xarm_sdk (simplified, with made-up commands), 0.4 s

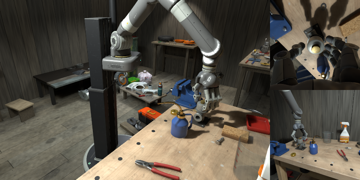R 595 -233 109, 0 0 -100, 60 -80 0, 68, tips 0 -46 176, 30 43 178, 0 45 178, -30 44 178. Camera 501 -1148 558, -26 87 -41, 96 29 1
arm.set_servo_cartesian([595.1, -232.9, 109.2, -179.9, 0.1, 37.1])
arm.set_gripper_position(377)
arm.move_thumb(0.0, -46.3, 176.0)
arm.move_index(30.3, 43.3, 177.7)
arm.move_middle(0.0, 44.6, 178.2)
arm.move_ring(-30.3, 43.6, 178.2)

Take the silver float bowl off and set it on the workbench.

arm.set_servo_cartesian([598.1, -232.7, 108.4, -180.1, 0.1, -11.2])
arm.set_gripper_position(376)
arm.move_thumb(0.0, -47.3, 176.0)
arm.move_index(30.3, 43.2, 177.6)
arm.move_middle(0.0, 44.3, 178.5)
arm.move_ring(-30.3, 43.4, 178.2)
